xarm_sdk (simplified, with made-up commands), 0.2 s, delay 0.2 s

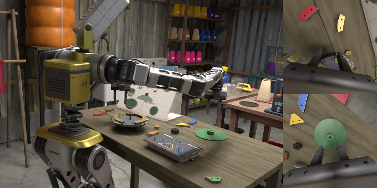R 517 -480 132, 0 0 -100, 44 -90 0, 42. L 414 41 117, 0 0 -100, 58 -81 0, 49. Base. Camera -916 -807 534, 86 46 -22, 48 -87 6
right.set_servo_cartesian([517.2, -480.4, 132.0, 180.0, 0.0, 26.0])
right.set_gripper_position(323)
left.set_servo_cartesian([414.2, 41.1, 116.6, 180.0, 0.3, 35.7])
left.set_gripper_position(378)
base.move(0.0, 0.0, 0.0)

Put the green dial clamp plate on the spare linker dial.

right.set_servo_cartesian([517.0, -480.6, 131.6, 180.0, -0.1, 26.0])
left.set_servo_cartesian([497.5, 75.1, 79.7, 180.2, -0.1, 43.0])
left.set_gripper_position(382)
base.move(-0.1, 0.0, 0.0)
